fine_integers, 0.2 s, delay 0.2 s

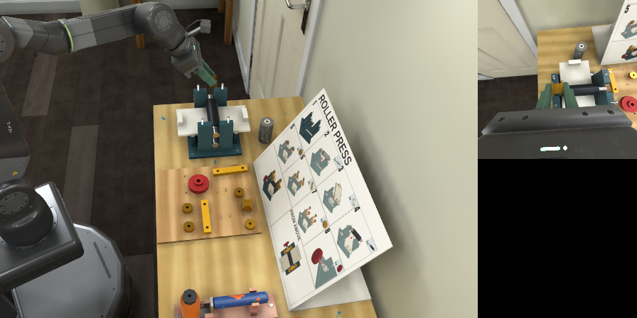R 642 -39 170, 53 -23 -82, -40 -92 0, 22. Base. Camera 198 -833 937, 37 52 -77, 85 -52 5
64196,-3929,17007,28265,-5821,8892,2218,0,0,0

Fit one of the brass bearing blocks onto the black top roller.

64357,-2969,15572,28266,-5837,8907,0,-4,-3,1
